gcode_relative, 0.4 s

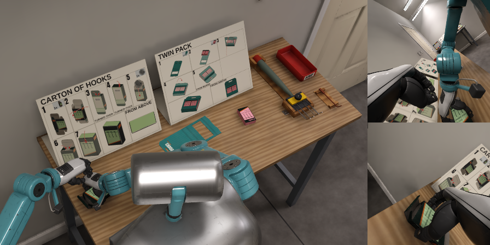R 440 -12 27, 0 0 -100, 100 8 0, 60, tips 15 9 124, 21 84 126, 4 84 126. L 416 30 216, 6 -39 -92, -15 91 -40, 7, tips 16 -36 124, 21 -58 125, 4 -58 125. Base. Camera -318 417 1567, 42 -45 -79, -65 -76 9

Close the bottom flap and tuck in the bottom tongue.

T1 G91 G1 X0.2 Y-0.2 Z-0.7 A0.0 B0.0 C0.0 S43.5
T1 M100 (thumb) 1.6 23.8 -5.9
T1 M100 (index) 0.0 -12.4 -1.9
T1 M100 (middle) -0.1 -3.0 -1.9
T2 G91 G1 X0.0 Y0.0 Z0.0 A0.0 B0.0 C0.0 S7.1
